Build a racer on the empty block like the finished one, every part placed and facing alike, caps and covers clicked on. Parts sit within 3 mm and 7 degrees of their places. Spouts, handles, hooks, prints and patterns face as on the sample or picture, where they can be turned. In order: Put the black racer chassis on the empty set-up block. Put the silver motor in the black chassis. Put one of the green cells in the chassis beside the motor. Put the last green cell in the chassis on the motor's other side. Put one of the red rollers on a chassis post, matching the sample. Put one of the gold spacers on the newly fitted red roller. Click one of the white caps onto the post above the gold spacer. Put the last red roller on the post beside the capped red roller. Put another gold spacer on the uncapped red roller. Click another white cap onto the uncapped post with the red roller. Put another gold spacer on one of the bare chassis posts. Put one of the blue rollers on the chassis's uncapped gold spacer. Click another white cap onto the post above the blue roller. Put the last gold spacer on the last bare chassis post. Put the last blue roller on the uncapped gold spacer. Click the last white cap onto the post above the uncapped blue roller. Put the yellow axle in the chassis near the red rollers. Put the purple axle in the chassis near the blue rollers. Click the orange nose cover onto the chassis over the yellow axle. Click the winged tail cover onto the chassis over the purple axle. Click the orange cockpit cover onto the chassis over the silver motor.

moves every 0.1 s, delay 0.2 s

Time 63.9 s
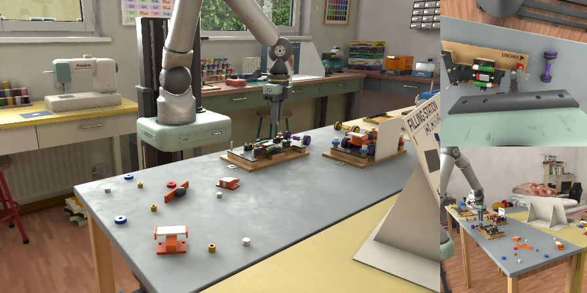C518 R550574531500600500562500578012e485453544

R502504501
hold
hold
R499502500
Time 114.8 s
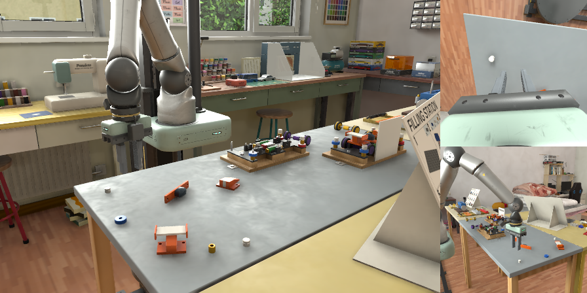C518 R442583447500600500567500574031e436467516

R489505495
hold
hold
R500500500
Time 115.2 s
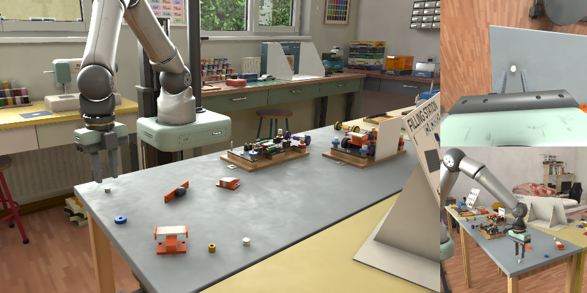C518 R433586443500600500568500574031e432471514

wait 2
R500510500
R500519500
R500519500
R501513500
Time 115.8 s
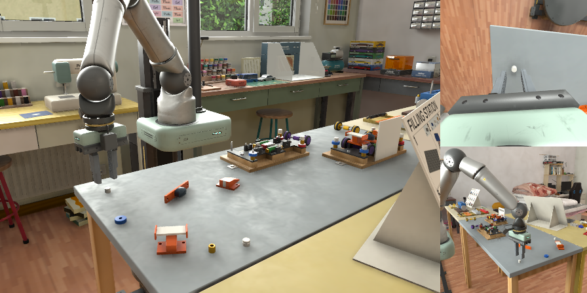C518 R432589443500600500568500573031e432472512

R501507500
hold
hold
R500500500500500500469
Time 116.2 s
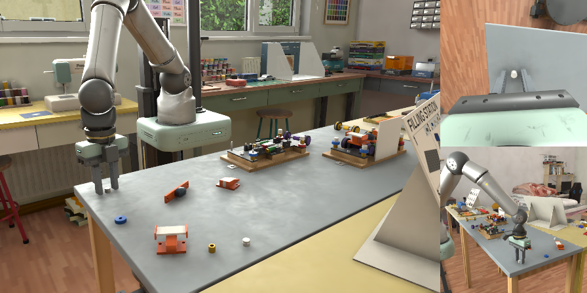C518 R433593443500600500568500573031e432474510

hold
hold
hold
hold
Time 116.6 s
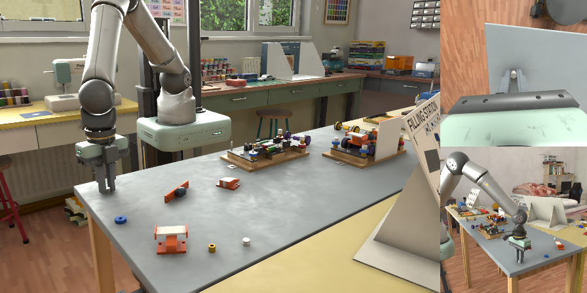C518 R433594443500600500568500573013e432474510

hold
R507494503
R517488507
R531486512500499500500
R541487516
R547489519500499500500
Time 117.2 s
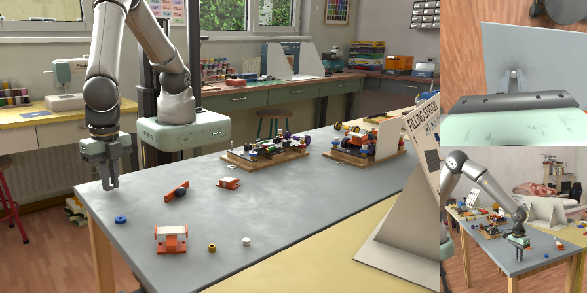C518 R438590445500600500568500574013e436470513

R548491520
R548492520501499500500
R548492520
R548492520500498500500
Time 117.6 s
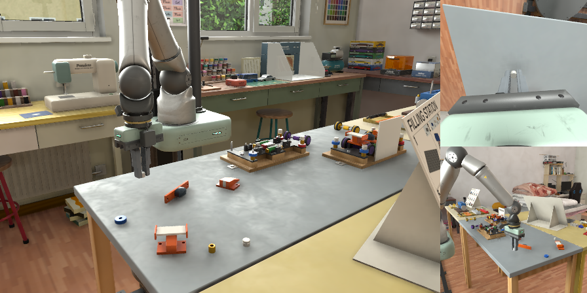C518 R458586454500600500567500575013e447463518

R548491519
R548491519
R548492520501499499500e517494508
R548492519e516495507
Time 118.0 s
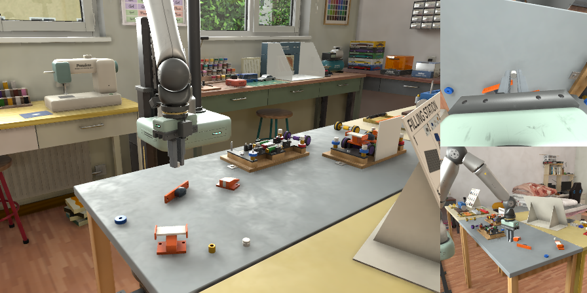C518 R477582461500600500565501576013e454460522

R548492519500498500500e517496507
R548491519
R548492520500499500500
R548494519
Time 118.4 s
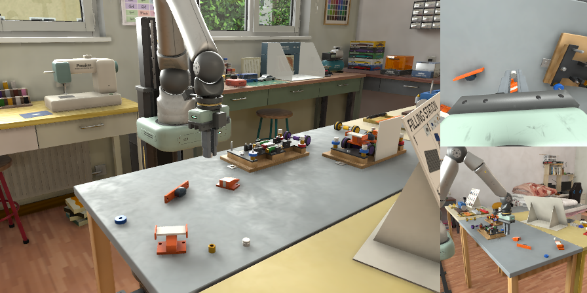C518 R498579470500600500564500577013e462458525

R545496518500499500500
R535500515
R524503510500499499500
R512503504
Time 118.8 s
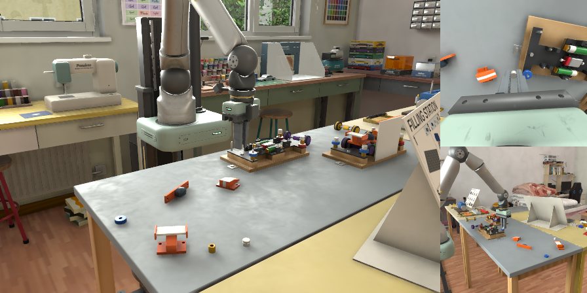C518 R520576479499600500563501578013e473458527

R504501501
hold
hold
R499502500
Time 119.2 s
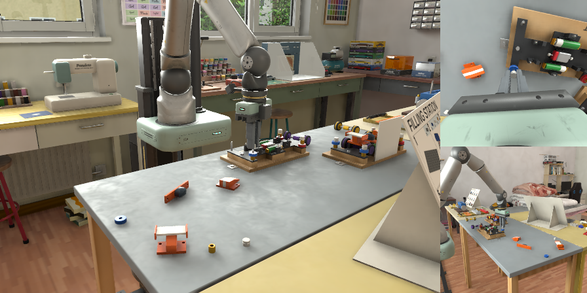C518 R525577481500600500562500578013e474458527

R499504500
R500505500
R500505500
R500505500
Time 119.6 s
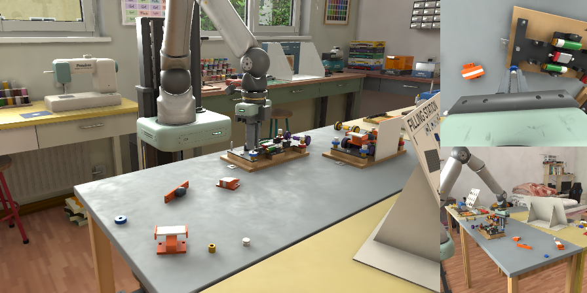C518 R525578481500600500562500578013e475459526

R500505500
hold
R500501500
hold
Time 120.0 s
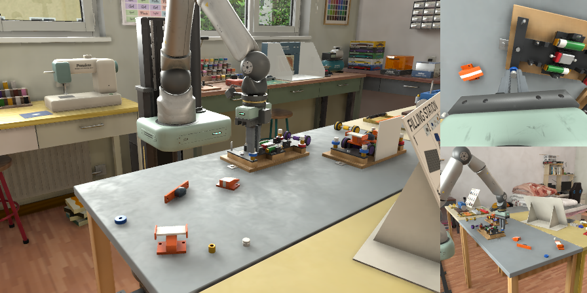C518 R525580481500600500562500578013e475459525

hold
R500501500500500500511
hold
hold
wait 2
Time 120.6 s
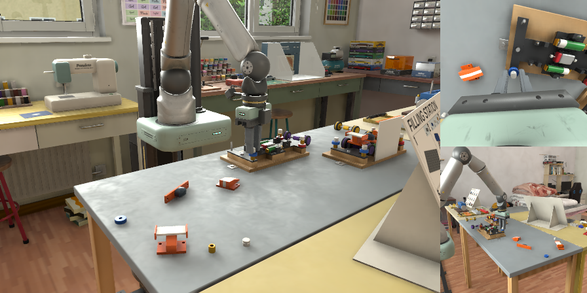C518 R525580481500600500562500578024e475459525

hold
R500492499
R500486499
R500489500
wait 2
